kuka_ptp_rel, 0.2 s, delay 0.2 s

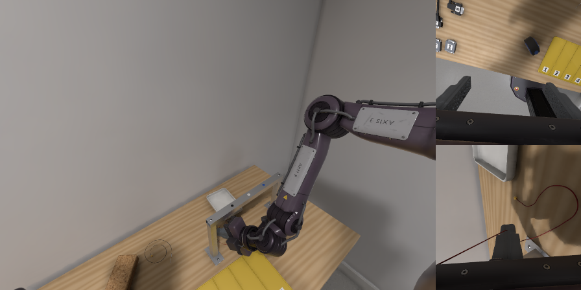R joints 81 21 -146 97 15 -62 -143, 533 -88 45, 84 10 -54, -54 -1 -84, 0. L joints -23 129 27 116 -72 31 138, 424 322 343, 0 0 -100, 0 -100 0, 110. Torso joints 810. Base. Camera 245 194 671, 59 -60 -55, -73 -68 -4

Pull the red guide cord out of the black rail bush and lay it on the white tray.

R: PTP_REL {A1 -3.31, A2 0.56, A3 -0.48, A4 -4.90, A5 11.21, A6 8.58, A7 -7.06}
L: PTP_REL {A1 0.04, A2 0.07, A3 0.04, A4 -0.07, A5 -0.06, A6 0.12, A7 -0.04}
